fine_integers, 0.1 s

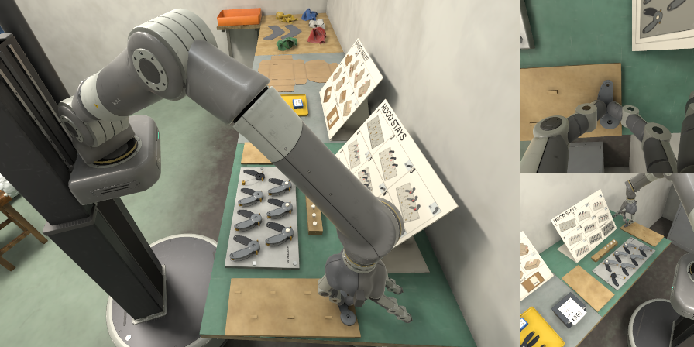R 531 -469 839, 2 -1 -100, 92 -40 2, 0, tips 0 -14 176, 30 117 164, 0 10 178, -30 121 160. Base. Camera 307 -674 1485, 16 71 -68, 96 -27 -6
53070,-46862,83931,26195,17099,168,24,0,-1376,17590,3034,11667,16385,0,978,17828,-3034,12092,16019,0,0,0

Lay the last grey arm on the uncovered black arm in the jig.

53071,-46864,83919,26194,17099,169,0,0,-1130,17503,3034,11797,16213,0,600,17694,-3034,11392,16519,0,-2,-1
